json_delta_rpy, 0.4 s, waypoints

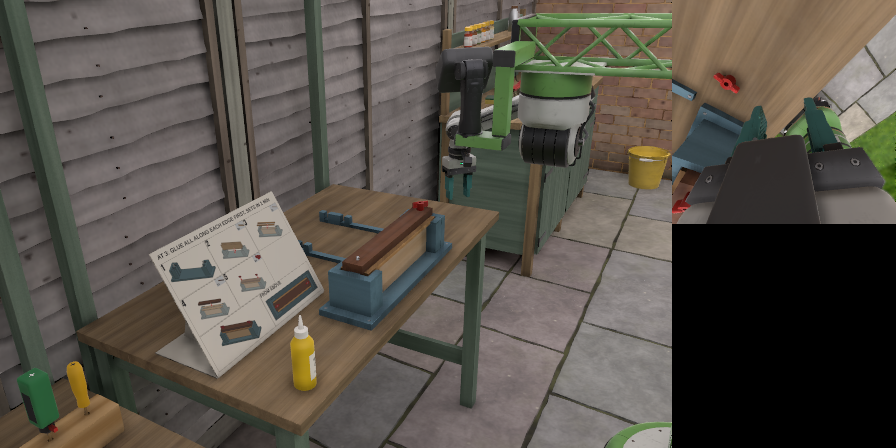R 681 -404 123, -1 0 -100, -68 -74 0, 50. Base. Camera 53 1305 800, 49 -77 -39, -85 -52 -4

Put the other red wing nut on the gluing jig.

{"arm": {"position": {"x": 67.9, "y": 44.9, "z": -24.0}, "rotation": {"roll": -0.1, "pitch": -0.3, "yaw": 29.7}}, "base": {"forward": -0.2, "left": -0.3, "turn_left": 0.0}}
